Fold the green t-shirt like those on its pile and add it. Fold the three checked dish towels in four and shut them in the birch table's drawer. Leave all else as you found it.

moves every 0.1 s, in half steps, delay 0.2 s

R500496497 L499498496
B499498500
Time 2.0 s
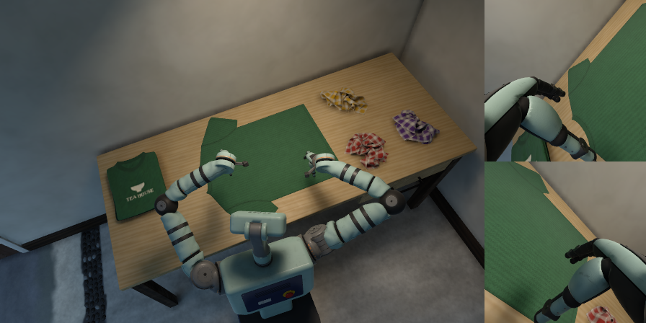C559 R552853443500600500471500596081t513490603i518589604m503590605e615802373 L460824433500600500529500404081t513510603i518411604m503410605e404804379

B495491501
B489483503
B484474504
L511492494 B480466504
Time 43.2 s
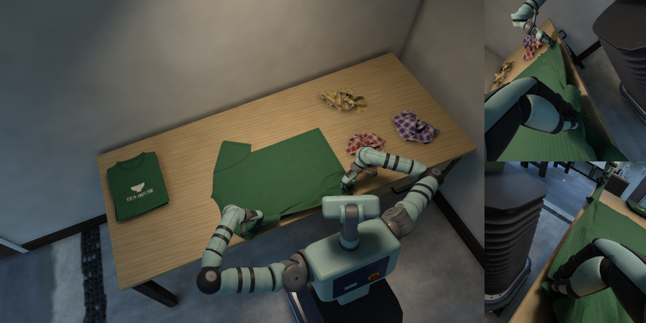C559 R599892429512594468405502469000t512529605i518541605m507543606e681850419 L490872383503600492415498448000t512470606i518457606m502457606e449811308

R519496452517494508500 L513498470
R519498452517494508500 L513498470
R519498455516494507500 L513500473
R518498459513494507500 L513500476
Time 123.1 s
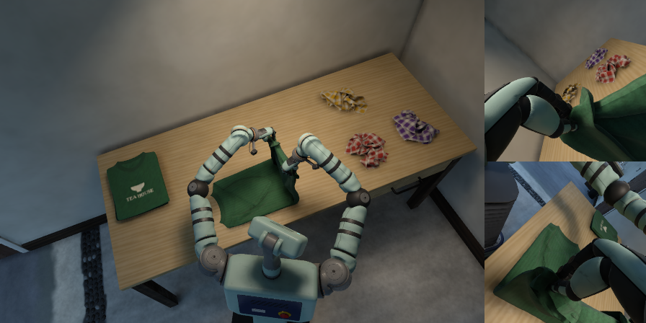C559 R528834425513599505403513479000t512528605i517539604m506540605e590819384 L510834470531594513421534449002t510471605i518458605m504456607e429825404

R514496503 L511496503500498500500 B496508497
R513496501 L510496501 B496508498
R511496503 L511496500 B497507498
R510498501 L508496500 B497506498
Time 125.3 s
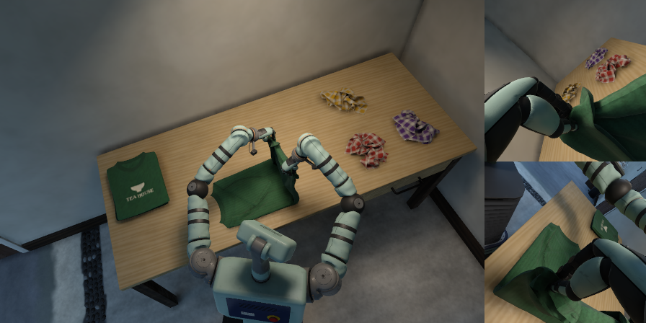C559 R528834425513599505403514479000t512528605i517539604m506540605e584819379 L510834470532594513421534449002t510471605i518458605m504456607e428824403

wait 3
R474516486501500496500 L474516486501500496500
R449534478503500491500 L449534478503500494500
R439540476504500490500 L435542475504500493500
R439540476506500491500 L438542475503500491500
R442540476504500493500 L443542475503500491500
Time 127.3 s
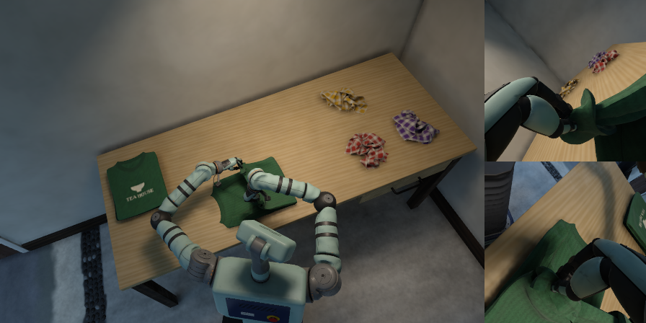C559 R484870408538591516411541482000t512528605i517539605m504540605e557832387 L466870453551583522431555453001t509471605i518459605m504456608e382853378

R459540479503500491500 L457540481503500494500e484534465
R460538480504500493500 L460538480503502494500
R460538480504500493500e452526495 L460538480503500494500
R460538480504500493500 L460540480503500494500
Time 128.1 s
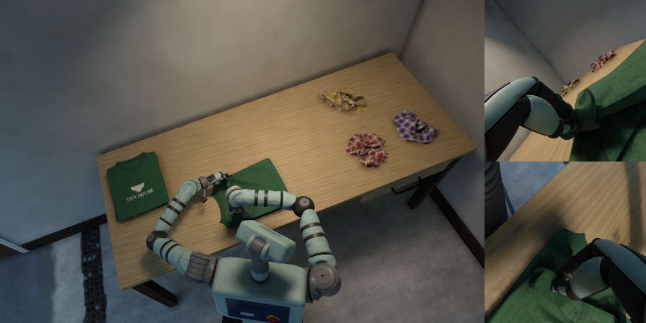C559 R468886401548585519416551484000t512528605i517539605m504540605e538839385 L450886446558578524436562454001t509471605i518459605m504455608e376869362

hold
hold
L500496497
hold
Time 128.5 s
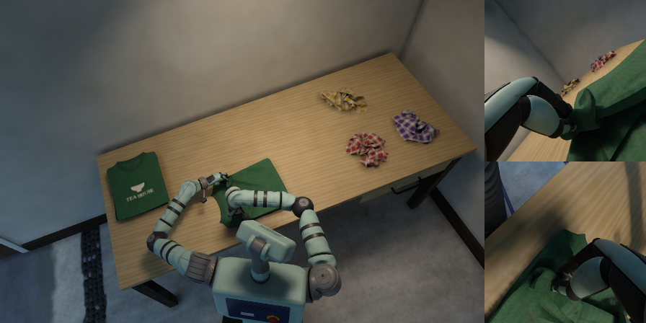C559 R468886401548586519415551484000t512528605i517539605m504540605e538839385 L451886446558578524436562454001t509471605i518459605m504455608e377869362

hold
hold
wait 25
R494504494 L494504494
R489512492 L486512492
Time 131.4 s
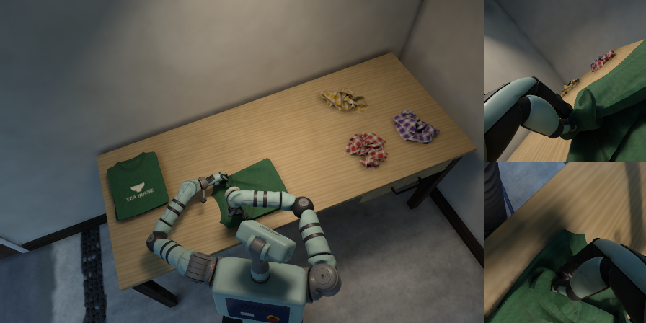C559 R468886401548586519415551484000t512528605i517539605m504540605e538839385 L450886446558578524436562454001t509471605i518459605m504455608e377869362

R484514490 L483514492500500503500
R484512490 L484510493
R491506494 L491504494
hold
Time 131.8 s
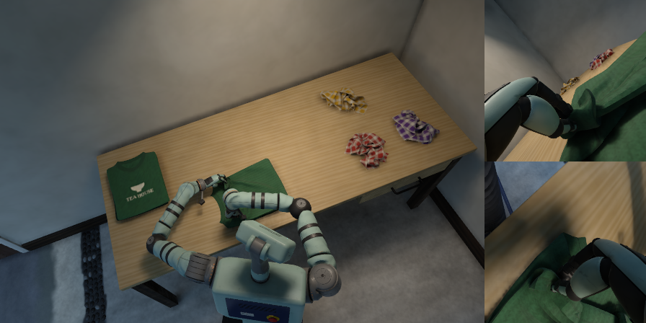C559 R465890400548586519415551484000t512528605i517539605m504540605e535841385 L447890445557579524435561454001t509471605i518459605m504455608e376870360

hold
Ri498481489
hold
hold
hold
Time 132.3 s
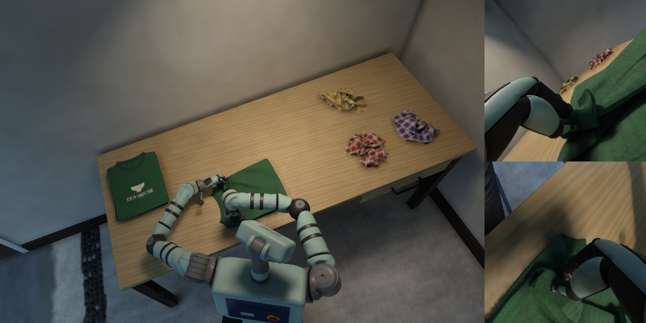C559 R465890400548586519415551484000t512528605i517539605m504540605e534841384 L446890445557579524435561454001t509471605i518459605m504455608e376870359

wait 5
R501496499500500503500t504529487i498483491m500492495 L500496497499500501500t507469486i498519490m501513492
R501494499499500504500t502516495i500497498m499502499 L500494497499500504500t505483494i499506497m500503496
R500492497499500504500t501498499i500513500m499513500 L499492496497500506500t504503499i500487501m501489499
R499492496497500506500t501489500i500519501m500516500 L499490496497500506500t504511500i500486500m501486499
R499492496497500506500t501487500i499518500m501514500 L499488496499500507500t504514500i500482499m501485498
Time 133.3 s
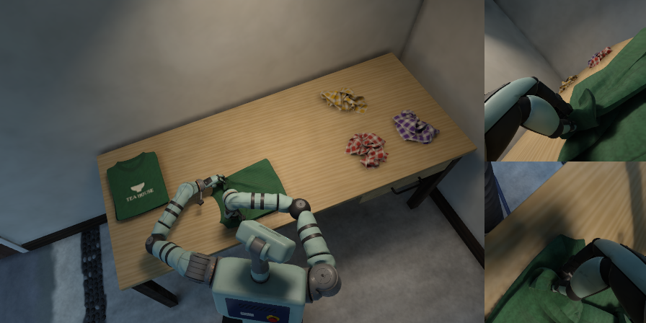C559 R464889400546587519414549484002t512529604i518543605m503545605e535841385 L446890445555580523434559453004t509470604i518455606m503452607e375868360

R500490497497500509500i500512500m500511500 L500488497497500509500t502510500i500488499m501491498
R504482501494498514500t500497500i500505500m500505500 L506482497494502514500t501504500i500494500m501497499
R510476507492496517500i500501500 L514476497493504521500i500499500
R513474510492496520500 L518472496492504526500t500499500i500501500
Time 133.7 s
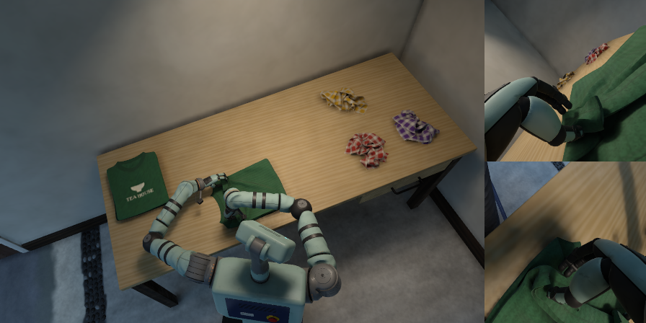C559 R464888400539590516411542482031t513518604i518561605m503561605e538843385 L446888444549585520429552452032t513483604i518439605m504438605e373862362

R513474510490496521500 L518472496492504528500
R520478517489494523500 L528474497492506528500
R528482525487494524500 L538478498490506530500
R534484528487494524500 L545482500490506530500
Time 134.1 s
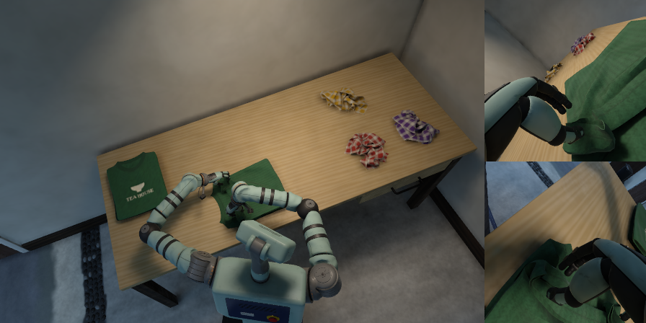C559 R466883403524597510407526476030t513518604i517561605m503561605e546846385 L450883444531594513419534452030t513482604i518439605m504439605e374850369

R533484527489494523500 L542482500490506527500
R520488514494496514500 L525486500493504518500
R506494503 L508492497
hold
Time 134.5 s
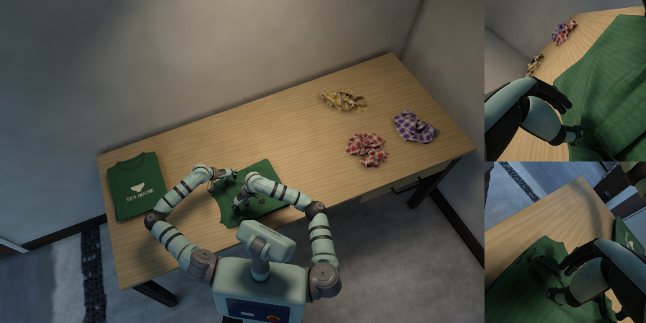C559 R472880408508600503405509470030t513518604i517561605m503561605e553851385 L457881444513599505412514454030t513482604i518439605m504439605e381844379

hold
hold
hold
hold
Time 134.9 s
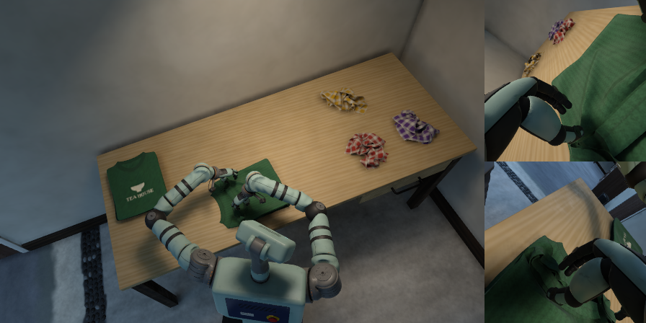C559 R471880408508600504405509470030t513518604i517561605m503561605e553851385 L457880444513599505412514454030t513482604i518439605m504439605e381844379

hold
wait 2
R527514507497500509500 L525514505496500510500
R547532515494500514500 L547530515492500520500
R543538514494500511500 L543536514493500518500
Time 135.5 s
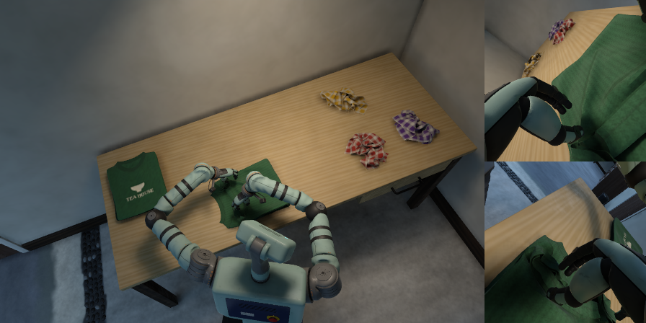C559 R472881408508600503405508470030t513518604i517561605m503561605e555853384 L457881444512599505412513454030t513482604i518439605m504439605e383844381

R524538507497500506500 L523536505496500513500
R510532499500500503500 L507532499
R503526494 L501524496
R494514492 L494514494
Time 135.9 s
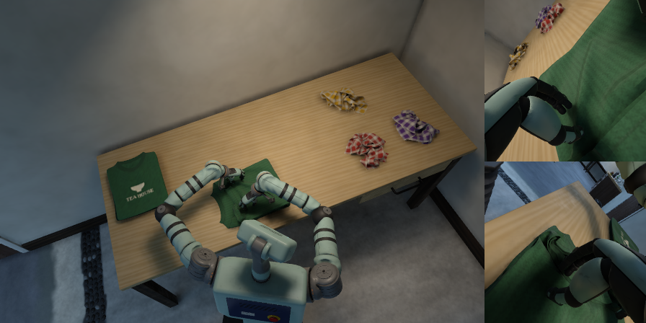C559 R479890411500600500405500470030t513518604i517561605m503561605e560861381 L464890447500600499411500454030t513482604i518439605m504439605e390847387

R487504487 L486506492
R473500482 L472500486
R459498476 L457496481
R450496471 L446496478
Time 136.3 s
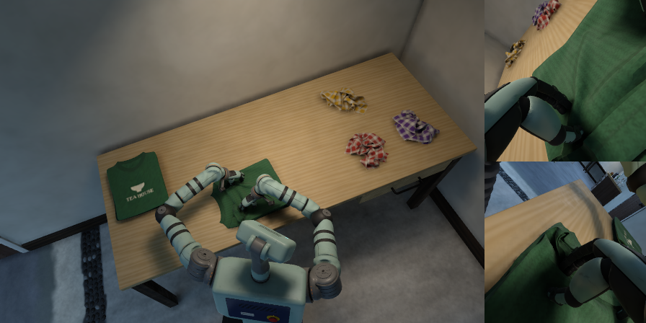C559 R477893409500600500405500470030t513518604i517561605m503561605e558862381 L462893446500600500411500454030t513482604i518439605m504439605e387848384

R447496471 L443498478
R452498472 L449496478
R456498473 L455496481
R456496473 L455496481e474484472
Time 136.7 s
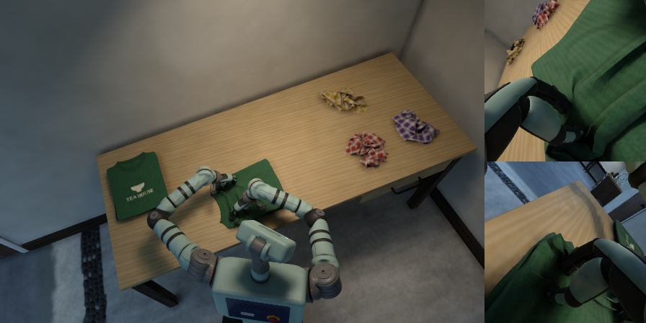C559 R466893404500600500405500470030t513518604i517560605m503561605e550862381 L450893442500600500411501454030t513482604i518439605m504439605e379845377

R456496473 L453496482e476480473
R459496473 L456498482
R463496478 L460496483
R470488482500504500500 L466488486
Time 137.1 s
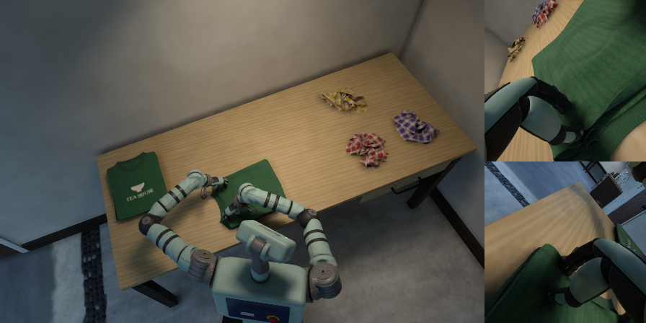C559 R455893398500600500405500470030t513518604i517560605m503561605e543862381 L438893437500600500411501454030t513482604i518439605m504439605e373841370

R477480486500508500500 L473478490
R483460489501510501500 L480460492
R489448492501512501500 L484448493
R494464494 L491462494
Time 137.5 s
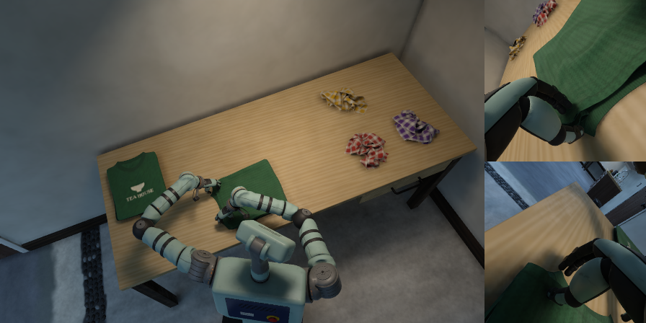C559 R449890395501600500403501474030t513518604i517560605m503561605e539859381 L432890435500600500411500454030t513482604i518439605m504439605e370837366

R499486496
hold
hold
hold
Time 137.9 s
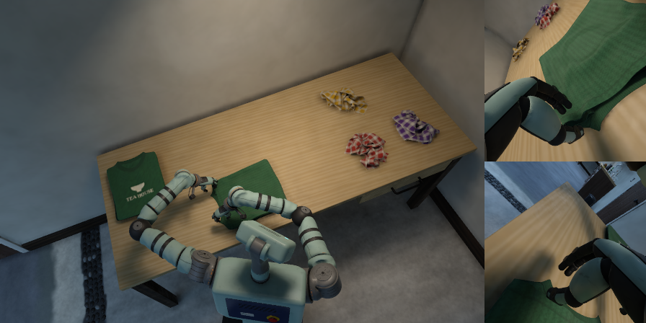C559 R448885394500600500402500478030t513518604i517560605m503561605e538856382 L430884435500600500411500454030t513482604i518439605m504439605e370834365

R503496497
R503496497500502500500
R504496499 L501496499
hold
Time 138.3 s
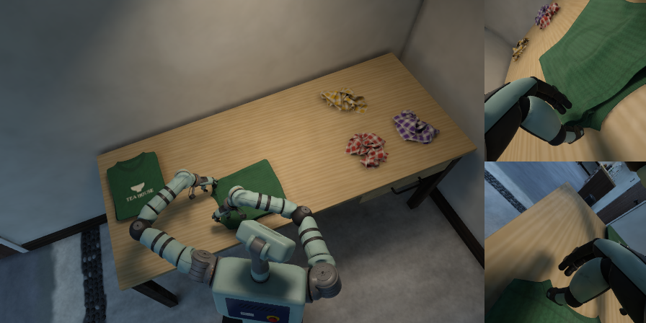C559 R448884394500600500402500479030t513518604i517560605m503561605e538856382 L430884435500600500411500454030t513482604i518439605m504439605e370834365

hold
L503496497
hold
R506494500500506500500t500494500i500506500m500506500 L503494500t499507500i500494500m500494500
R513490507500520500500t500488500i500512500m500512500 L504488501500498500500t499513500i500488500m500488500
R518486513500528500500t500484500i500516500m500516500 L506486503500496500500t500517500i500484500m500484500
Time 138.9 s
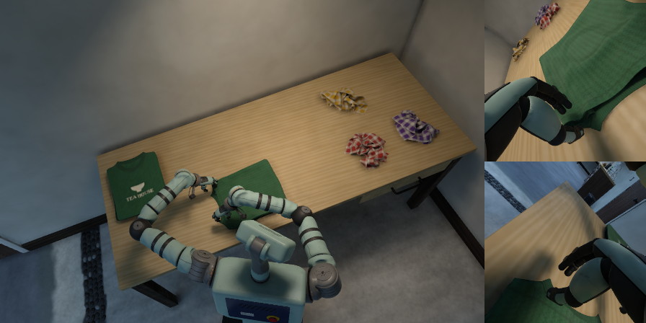C559 R448884395500600500402500481032t513517604i517562605m503562605e539856382 L431884435500600500411500454032t513483604i518438605m504438605e370834365

R521486515500532500500t500486500i500514500m500513500 L506486503501494501500t500514500i500487500m500487500
R521486515500532500500m500508500e523500503 L506486503i500492500
R520486514501532501500i500503500 L506486503500496500500
R520486514501532501500 L506486506500494500500
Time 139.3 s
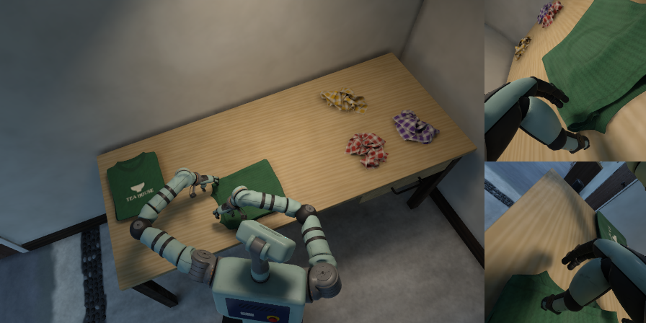C559 R452882398500600500400500501064t513502605i517578605m503577605e545855384 L431882436500600500413500451064t513499604i518422605m504422605e370834366

R521486513500532500500 L506486506
R523486514500532500500 L506486503500496500500
R520486514500530500500 L506484503500494500500
R520486514500530500500 L506484503
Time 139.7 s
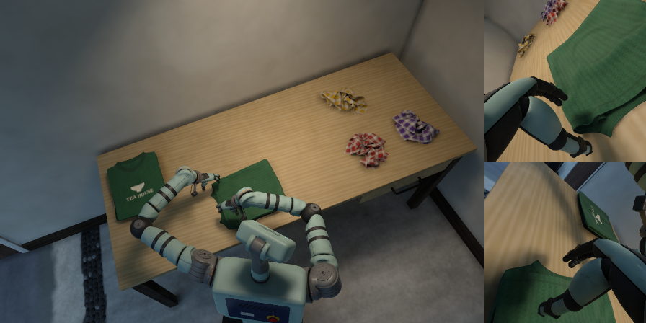C559 R456880401500600500403500525068t513499604i517580605m503579605e550852385 L432880438500600500414500448068t512501604i518420605m504421605e371833367

R520486514500532500500 L506486503500496500500
R521486515500532500500 L506486503500494500500
R521486513500532500500 L506486503
R520486514501532499500 L506486506500496500500
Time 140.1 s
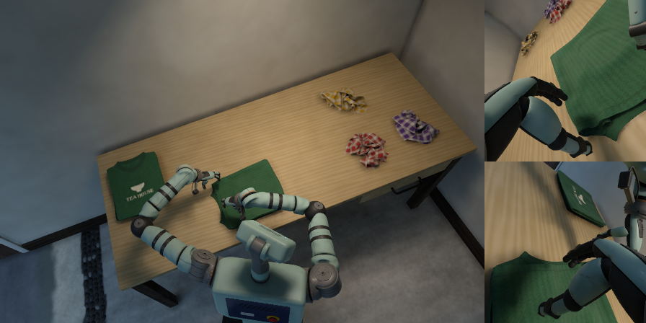C559 R460877405500600500412500548068t513499604i517580605m503579605e553849385 L433877439500600500416500445068t512501604i518420605m504421605e371832368

R520486514501530499500 L506484506500494500500
R520486514500530500500 L506486503
R521486513500532500500 L506486503503496500500
R520486514500532500500 L506484503503496500500
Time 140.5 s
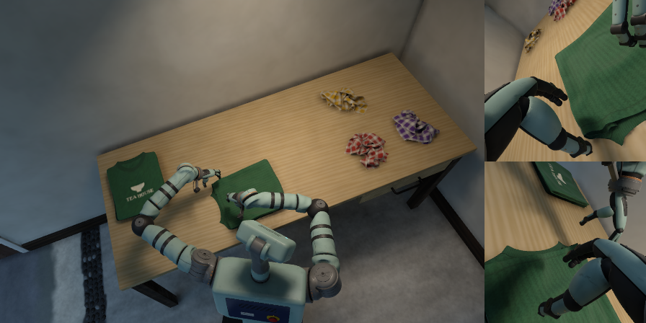C559 R465875409500600500426500567068t513499604i517580605m503579605e555845386 L434875440500600499419500442068t512501604i518420605m504421605e372832369

R520486514500532500500 L506484503500496500500
R517488511500524500500 L506490503500496500500
hold
L501496499
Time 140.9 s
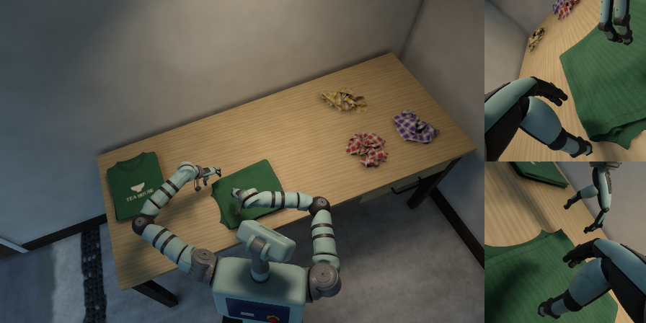C559 R469873412500600500444500583068t513499604i517580605m503579605e556841387 L435872442500600500420500440068t512501604i518420605m504421605e373832370

R501496496501500499500
hold
hold
R501498499 B498502499
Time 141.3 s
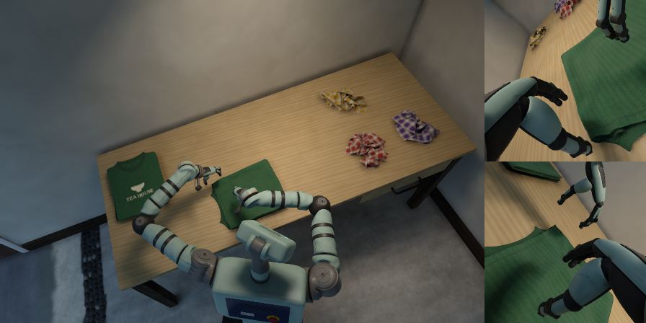C559 R469872413500600500446500584068t513499604i517580605m503579605e555840387 L435872442500600500421500439068t512501604i518420605m504421605e373831370

B494509495
B487519489
L494496494500500500500 B480529483
B475537478
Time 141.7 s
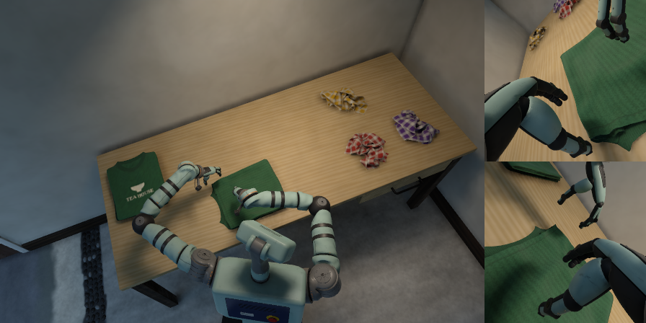C559 R468873412500600500447500585068t513499604i517580605m503579605e552840383 L435872442500600500420500440068t512501604i518420605m504421605e369831369

B470543474
B467548471
B465552470
B464553469
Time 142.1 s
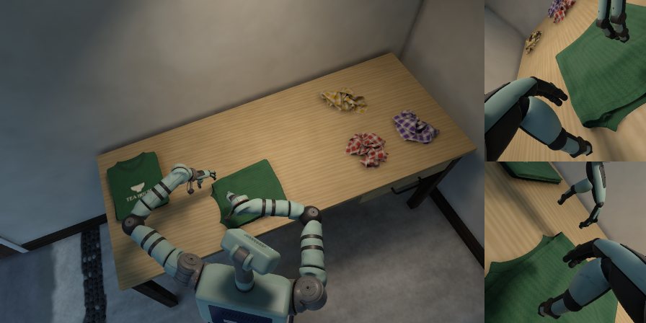C559 R457872404500600500453500588068t513499604i517580605m503579605e539840369 L426872436500600500416500446068t512501604i518420605m504421605e356831369

B465552469
B467550471
B470545474
B474538478
